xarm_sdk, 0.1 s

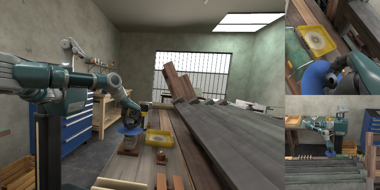R 512 -79 144, 0 0 -100, 81 59 0, 30, tips 15 23 124, 24 67 125, 6 68 126, -10 42 56, -22 42 51. Base. Camera 712 -644 354, -26 96 -11, 96 27 7
arm.set_servo_cartesian([511.6, -79.3, 144.4, 179.9, 0.2, 126.4])
arm.set_gripper_position(261)
arm.move_thumb(15.4, 23.4, 124.3)
arm.move_index(24.3, 67.5, 125.3)
arm.move_middle(5.8, 68.3, 125.7)
arm.move_ring(-10.1, 42.5, 56.1)
arm.move_little(-21.9, 41.7, 51.3)
base.move(0.0, 0.0, 0.0)

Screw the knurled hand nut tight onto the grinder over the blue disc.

arm.set_servo_cartesian([511.6, -79.6, 140.6, 179.8, 0.2, 126.3])
arm.set_gripper_position(129)
arm.move_thumb(17.4, 45.3, 118.3)
arm.move_index(22.7, 56.3, 122.4)
arm.move_middle(6.3, 56.0, 121.6)
arm.move_ring(-10.6, 42.0, 56.5)
arm.move_little(-21.3, 41.2, 51.6)
base.move(0.1, -0.1, 0.0)
